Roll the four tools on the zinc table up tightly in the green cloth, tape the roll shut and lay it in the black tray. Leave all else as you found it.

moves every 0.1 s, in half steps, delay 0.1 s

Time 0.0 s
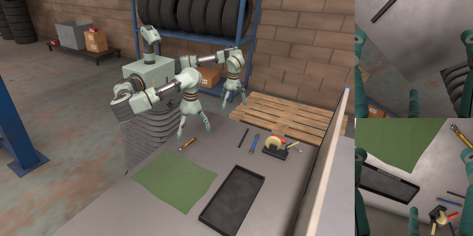C533 R514648458500600500559500580142t500418647i571541647m429541647e449609438 L575659534500600500441500420142t500582647i571459647m429459647e584611603

R498498502 L498498502
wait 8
Rt500501500i499500500m501500500 Lt500499500i499501500m501501500
R498494502t500509500i492496500m508496500 L498496502t500491500i492505500m508505500
Rt500512500i490494500m510494500 L498494502t500488500i490506500m510506500
Rt500511500i491494500m509494500 Lt500489500i490505500m510505500
Rt500507499i491495499m509495499 Lt500492500i491505500m509505500
R500496502t500506500i491495500m509495500 Lt500494500i490505500m510505500
Rt500505500i491495500m509495500 Lt500495500i491506500m509506500
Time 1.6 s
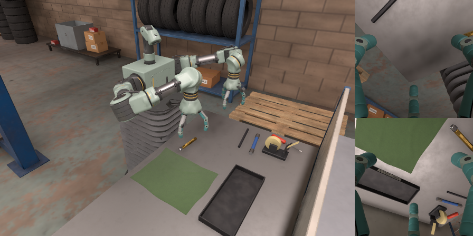C533 R514648458500600500559500580119t500432647i558534647m442533647e449609438 L575658534500600500441500420119t500568647i558466647m442466647e584611603

Rt500506500i490494500m510494500 Lt500495500i491506500m509506500
Rt500507500i490494500m510494500 Lt500493500i490506500m510506500
Rt500508500i490494500m510494500 Lt500492500i490505500m510505500
R496496504t500508500i490494500m510494500 L498496504t500492500i490505498m510505498
Rt500508500i490494500m510494500 Lt500492500i490506493m510506493
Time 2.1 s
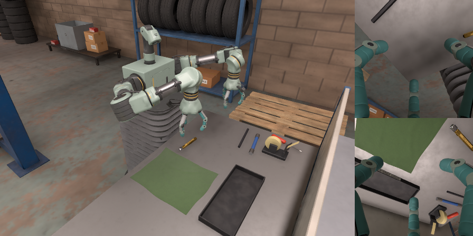C533 R514648458500600500559500580089t500442647i543525647m457525647e449609438 L575658534500600500441500420089t500557647i543475647m457475647e584611603

Rt500508500i490494500m510494500 L498494504t500492499i490506489m510506489
R498496504t500509500i489494500m511494500 Lt500492499i489506488m511506488
Rt500512500i495497500m505497500 Lt500488493i491505492m509505492
Rt500512500i495497500m505497500 L498498502t500488491i497502497m503502497
Rt500512500 Lt500488488i497502499m503502499
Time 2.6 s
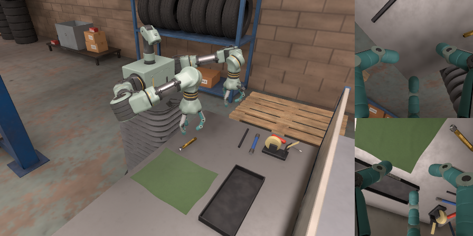C533 R514647458500600500559500580057t500457647i529517647m471517647e449609438 L575658535500600500441500420054t500543645i527484633m473484633e584610603

Rt500502500i495497499m505497499 Lt500489493i499501499m501501499
Rt500507498i488493496m512493496 Lt500495501i494503498m506503498
Rt500503499i497498499m503498499 Lt500505504i499501500m501501500
Rt500509498i493496497m507496497 Lt500501498 B499501495
Rt500501501i506504502m494504502 Lt500498495 B498502487
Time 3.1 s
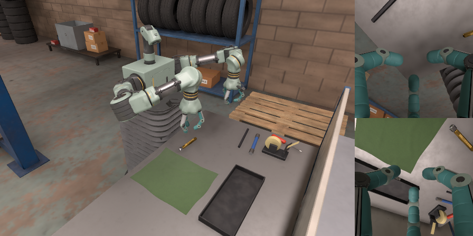C533 R514647458500600500559500580035t500469646i520511645m480511645e449609438 L575658535500600500441500420039t500531637i522487632m478487632e584610603

Lt500495496 B496503477
B494504467
Lt500498500 B493506457
Ri501500500m499500500 B491508448
B490509441
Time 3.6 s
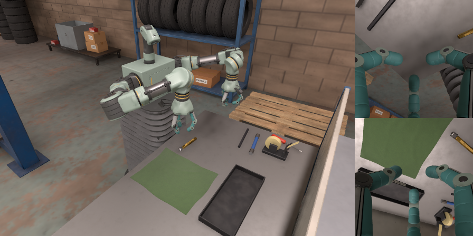C533 R503647456500600500566500575043t500471647i525515647m475515647e437608442 L570658527500600500434500425038t500528633i523487632m477487632e585610595

B489510434
B488511427
B487512421
B486512417
B486513414
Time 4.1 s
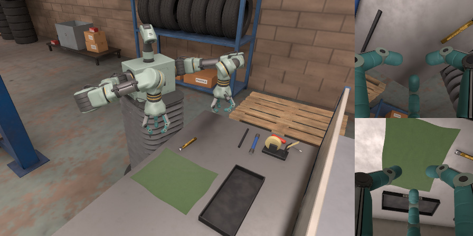C533 R473647456500600500582500558043t500470647i526515646m474515647e405609457 L555658509500600500418500442038t500527633i523487632m477487632e586610571

B486513412
B486514411
B486513411
B486513412
B486512415
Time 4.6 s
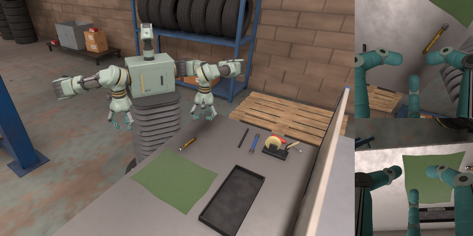C533 R435647465500600500595500530043t500470647i526515646m474515647e371609487 L530658492500600500405500469038t500527633i523487632m477487632e578610542

B486512419
B487511424
B489511430
B490510437
B491508445
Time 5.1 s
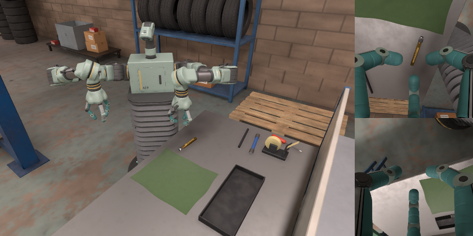C533 R405647484500600500600500503043t500470647i526515646m474515647e349609521 L503658483500600500400500497038t500527633i523487632m477487632e563610518

B492507453
B493505462
B495504471
B497502481
hold
